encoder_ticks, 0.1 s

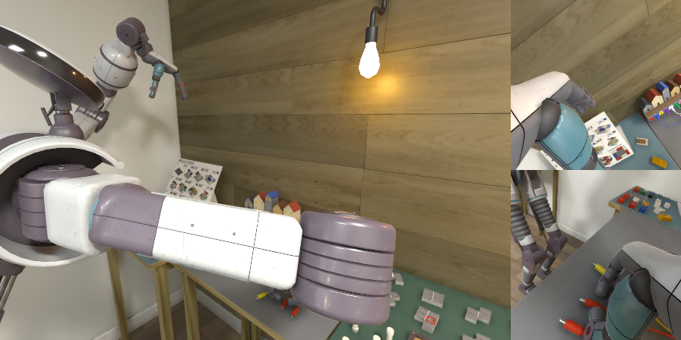R joints 110 69 -109 100 -54 73 100, 526 -368 5, -27 -5 -96, -20 98 0, 8, tips 24 38 133, 26 79 135, 9 55 92. L joints 139 54 -55 111 92 -115 55, 543 251 647, 0 0 -100, -100 0 0, 119, tips 21 14 152, 30 -130 154, 6 -130 154. Torso joints 463. Base. Camera -18 -770 570, 71 67 -22, 69 -73 -2
3299,2837,810,3181,1436,2873,3188,8,24,38,133,26,79,135,9,55,92,3633,2659,1417,3309,3090,737,2676,119,21,14,152,30,-130,154,6,-130,154,463,0,0,2048

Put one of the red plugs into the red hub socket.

3292,2835,806,3178,1435,2865,3182,8,24,38,133,26,79,135,8,55,92,3633,2659,1417,3309,3090,737,2677,119,21,14,152,30,-130,154,6,-130,154,463,0,0,2048
